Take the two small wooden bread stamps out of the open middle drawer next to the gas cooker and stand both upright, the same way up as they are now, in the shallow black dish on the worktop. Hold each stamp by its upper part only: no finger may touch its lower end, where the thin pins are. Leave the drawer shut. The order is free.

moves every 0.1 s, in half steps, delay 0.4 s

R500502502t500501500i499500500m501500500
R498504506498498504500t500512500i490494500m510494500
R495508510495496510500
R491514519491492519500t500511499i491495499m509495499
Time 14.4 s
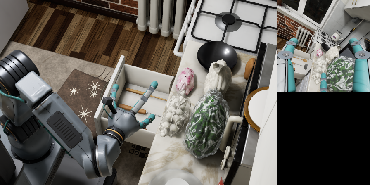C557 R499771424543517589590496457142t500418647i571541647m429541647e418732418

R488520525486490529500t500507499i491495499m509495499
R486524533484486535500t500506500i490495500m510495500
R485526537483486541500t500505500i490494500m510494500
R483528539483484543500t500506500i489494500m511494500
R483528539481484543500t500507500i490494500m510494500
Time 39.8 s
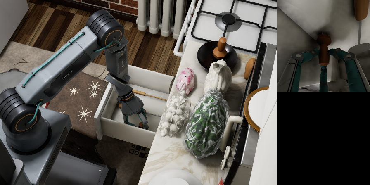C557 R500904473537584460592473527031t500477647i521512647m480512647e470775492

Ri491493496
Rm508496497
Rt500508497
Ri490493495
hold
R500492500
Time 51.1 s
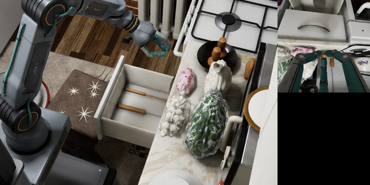C557 R516817504573566483551464578014t500485647i513507647m487507646e431725473

R397588515
R399590515502506500500
R401592515
R403594515502504500500
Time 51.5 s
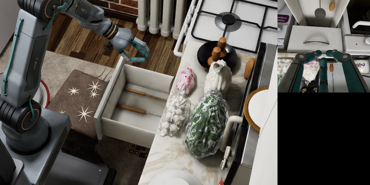C557 R498831508575564481552463577014t500485647i513508647m487507647e426729483

R405596513500504502500
R407598513500506502500
R409600512
R413604512502504502500
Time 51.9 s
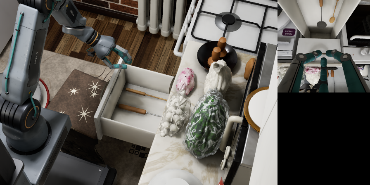C557 R481846511574564479554462575014t500485647i513508647m487507647e421736496

R420608510502504502500
R438612504
R458612501500504500500
R482600497
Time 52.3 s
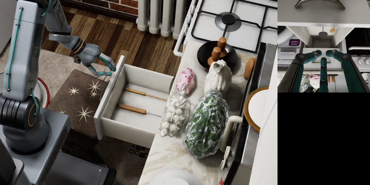C557 R465862513574564477556462574014t500485647i513508647m487507647e414749511

R500580494
R506550494
hold
hold
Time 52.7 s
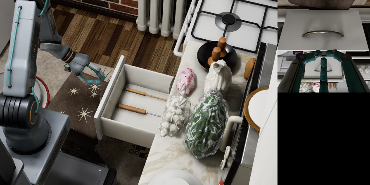C557 R455880514573564476557462572014t500485647i513508647m487507647e408765523

hold
hold
R516500495500500502500
R533500490
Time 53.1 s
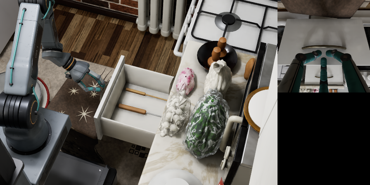C557 R455888513573564475558462572014t500485647i513508647m487507647e409771525

R555500484502502502500
R569502479502504502500
R584502474502506500500
R600504467500506500500m498502501
R608504464500508500500m497502501
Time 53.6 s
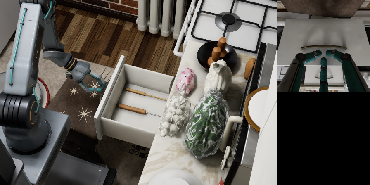C557 R458888512573564475558462572014t500485647i513508647m487507647e414770524

R612504462
R612502462500508500500m496502502
R614502462500508500500
R614502462500508500500m496502502
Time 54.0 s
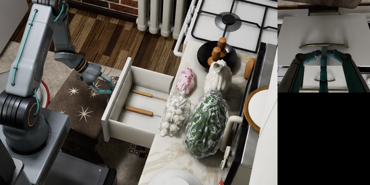C557 R472888508572564473560462570013t500485647i513508647m489506646e428770520

R612502462500506500500
R612502464500506500500m495502502
R608502464502506500500
R600502467502508500500m494501502
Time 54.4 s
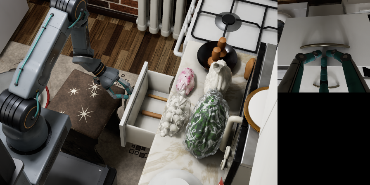C557 R490888502570565470564462567013t500485647i513508647m489507646e444771513

R590502470
R573502477500504500500
R559502480500504500500m494502502
R543502485
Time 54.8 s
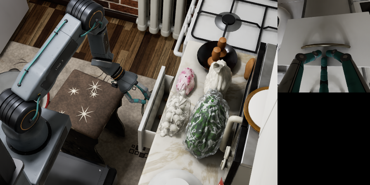C557 R509888496569565467566462565013t500485647i513508647m489508646e457772504

R537502487
R531502490500502500500
R531502490m494502502
R529502490500502500500
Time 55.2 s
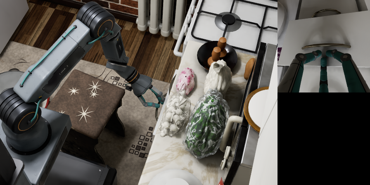C557 R521888492568565465568462563014t500485647i513508647m488507646e464773499

R525502490
R518500495m495503502
Rm502500500
Rm504499499
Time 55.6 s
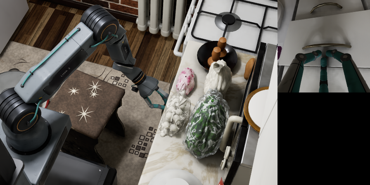C557 R526888490567565465569462562014t500485647i513508647m487507646e466774496

hold
Rm503499499
hold
hold
